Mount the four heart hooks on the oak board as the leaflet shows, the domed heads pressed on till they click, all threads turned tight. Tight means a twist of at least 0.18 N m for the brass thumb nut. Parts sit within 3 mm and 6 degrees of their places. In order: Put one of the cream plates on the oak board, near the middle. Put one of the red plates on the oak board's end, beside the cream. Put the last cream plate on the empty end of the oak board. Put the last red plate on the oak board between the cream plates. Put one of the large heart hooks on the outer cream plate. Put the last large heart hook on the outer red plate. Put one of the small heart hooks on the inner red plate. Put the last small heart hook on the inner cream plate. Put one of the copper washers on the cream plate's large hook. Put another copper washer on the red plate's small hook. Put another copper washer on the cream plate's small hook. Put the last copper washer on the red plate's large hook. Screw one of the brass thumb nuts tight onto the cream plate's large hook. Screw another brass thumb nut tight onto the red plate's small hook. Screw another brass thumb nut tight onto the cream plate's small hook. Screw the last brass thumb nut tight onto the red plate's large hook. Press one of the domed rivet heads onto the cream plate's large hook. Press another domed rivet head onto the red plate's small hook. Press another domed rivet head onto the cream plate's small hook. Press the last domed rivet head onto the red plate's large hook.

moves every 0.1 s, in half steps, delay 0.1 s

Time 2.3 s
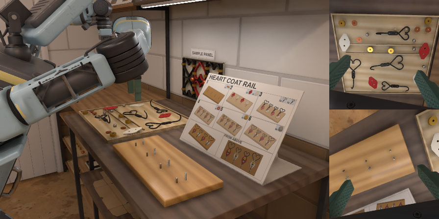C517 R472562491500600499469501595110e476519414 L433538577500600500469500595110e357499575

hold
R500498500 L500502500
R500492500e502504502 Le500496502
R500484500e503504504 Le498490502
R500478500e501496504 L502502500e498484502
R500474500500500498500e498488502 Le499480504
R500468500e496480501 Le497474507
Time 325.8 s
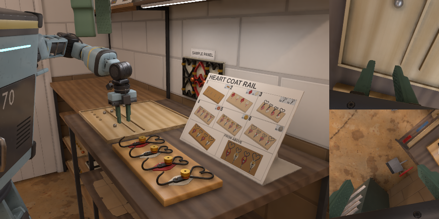C517 R479504345500600500496500600110e427483298 L453601537500600500579500562031e389522571

L475506541500418500500
L475506541500418500500e457512498
L477506539500416500500e459514495
L475506539500416502500e460512495
L477504541500418500500e463508497
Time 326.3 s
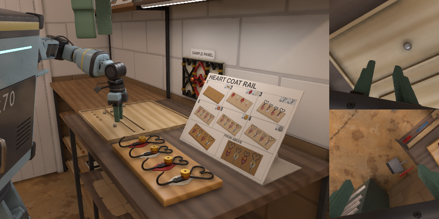C517 R479505345499600499496501600110e427484298 L446603548500600500510500599031e377524571

L475508539500422500500e465508496
L478516535500444500500e471512497
L483522530500470500500
L489516518500488500500
hold
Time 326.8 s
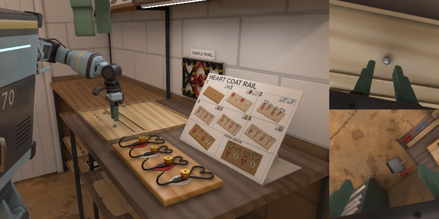C517 R478504345500600500496500600110e427483298 L440606558500600500453500588031e368527570

hold
hold
L502512498
L502526498e519490503
L502530498e521488502
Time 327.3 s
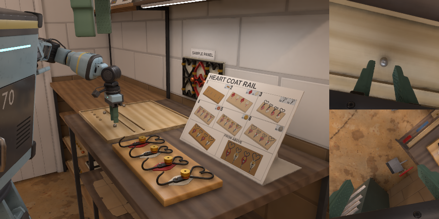C517 R479504345500600499496501600110e427483298 L440608558500600500452500588031e368527570

L500526500e518492501
L500518500e512494500
L500506500e506496499
L500502500e504498499
Le504500499
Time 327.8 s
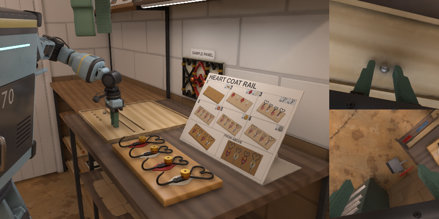C517 R479504345500600499496501600110e426483298 L440613558500600500452500588031e372524571

hold
L502498500500500500476
hold
hold
hold
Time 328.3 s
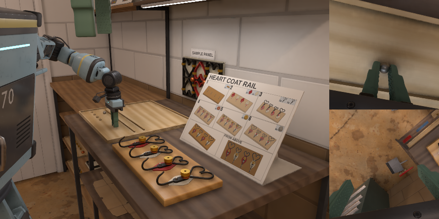C517 R479504345500600499496501600110e427483298 L440613558500600500452500588015e372524571

hold
hold
L506488487
L517478469
L530478442
L542480419
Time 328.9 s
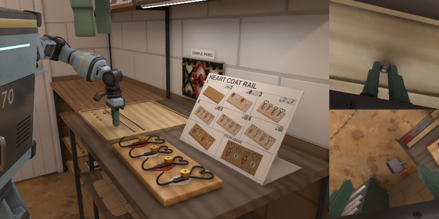C517 R478504345500600499496501600110e427483298 L443610553500600500452500588015e374524571

L549482410
L548484408
L548482406500500500500
L548482406
L548482408
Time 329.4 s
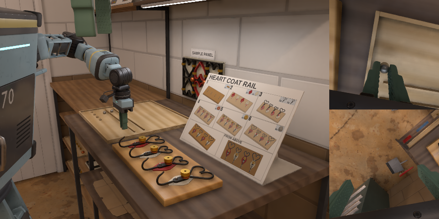C517 R479504345500600499496501600110e427483298 L456605528500600500452500588015e396521570

L548482408
L548484408
L548488408
L548492406e598492446
L548496406e595492440
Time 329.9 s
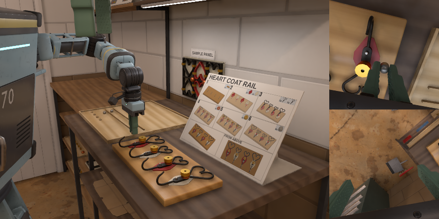C517 R479504345500600499496501600110e427483298 L468602505499600500452500588015e422520561

L550498408e588500433
L552498407500498498500e579502429
L548500406e571504422
L546502406e567506419
L550498406
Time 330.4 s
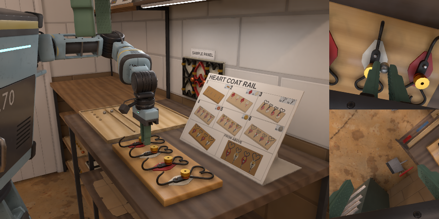C517 R479504345500600499496501600110e427483298 L483601477499600500451499587015e446519542

L548502406
L548500406
L548502408
L548508408e535512402
L545516413
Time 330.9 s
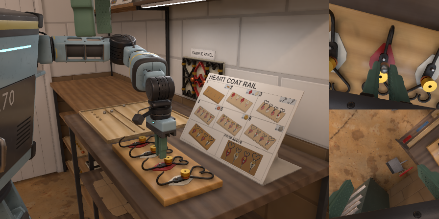C517 R479504345500600499496501600110e427483298 L496602451499600500451499587015e460523518

L536516430
L526514453
L514506477
hold
hold
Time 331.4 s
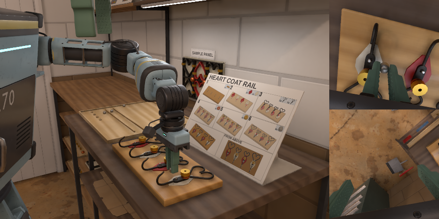C517 R479504345500600499496501600110e427483298 L503605437500600500451500587015e465527499

L500500502
L502500500
L506500489
L510502478
L513504473
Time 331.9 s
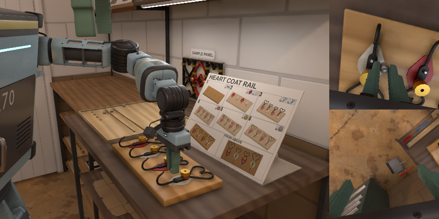C517 R479504345500600499496501600110e427483298 L504605435500600500451500587015e465527498

L513504473
L509502484
hold
hold
hold
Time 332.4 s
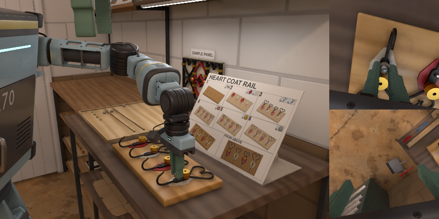C517 R479504345500600499496501600110e427483298 L507606431500600500451500587015e465529492

hold
L500502498
hold
hold
L500502500
L500504500
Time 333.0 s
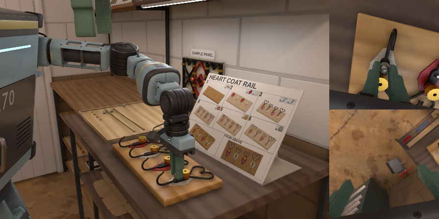C517 R479504345500600499496501600110e427483298 L507606431500600500451500587015e465529492

L500506500
L500506500
L500506500
L500506500
L500506500
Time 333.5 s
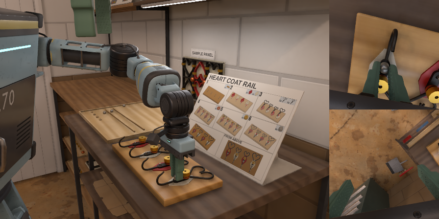C517 R479504345500600499496501600110e427483298 L507608431500600500452500587015e465530492

L500506500
L500510500
L500512500
L500514500
L500516500
hold
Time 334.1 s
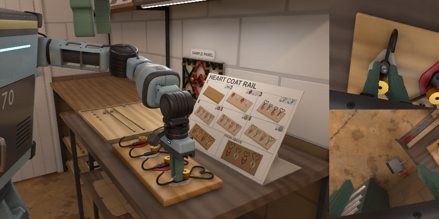C517 R478504345500600499496501600110e427483298 L506608431500600500452500587015e465530491

L502502500
hold
hold
hold
hold
hold
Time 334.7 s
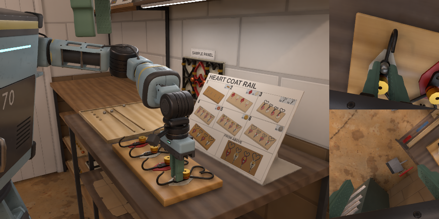C517 R478504345500600499496501600110e427483298 L506608431500600500452500587015e465530491

R502502500 L500500500500500500510
hold
hold
L500500500
L498496500
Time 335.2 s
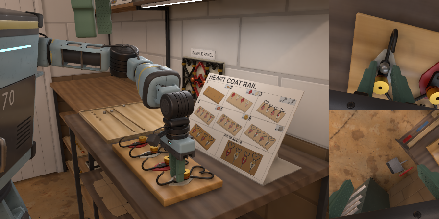C517 R479504345500600499496501600110e427483298 L507608431500600500452500588025e465530492

L497480505
L493460516500500500506
L478454545
L463462576
L456478591500500500500e480472601
